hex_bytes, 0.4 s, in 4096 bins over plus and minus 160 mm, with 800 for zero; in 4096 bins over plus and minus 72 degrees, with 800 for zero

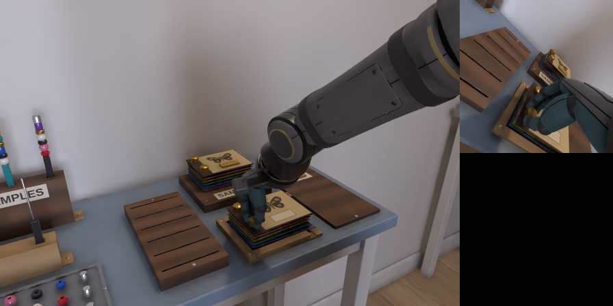R 35 339 494, 0 100 -1, -34 1 94, 10, tips 13 27 104, 20 49 105, 6 51 106. Base. Camera 399, -1 40 92, 100 2 0

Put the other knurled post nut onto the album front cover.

7FA8067F67FB801C53FFF800800800800800800800800800800800800
